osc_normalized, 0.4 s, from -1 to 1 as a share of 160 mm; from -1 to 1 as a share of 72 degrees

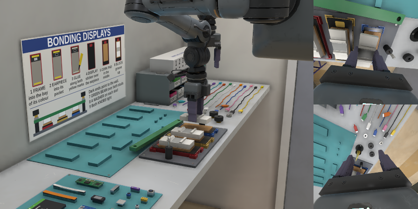R 352 -321 199, 0 -1 -100, -81 -59 1, 74. L 307 -82 63, -1 1 -100, -7 -100 0, 43. Base. Camera -133 1186 476, 40 -87 -27, -91 -42 0

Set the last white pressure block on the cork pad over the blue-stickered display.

[0.000, 0.000, 0.000, 0.000, 0.000, 0.000, -0.56, 0.000, -0.086, -0.088, 0.003, 0.001, 0.048, 0.20, 0.000, 0.000, 0.000]
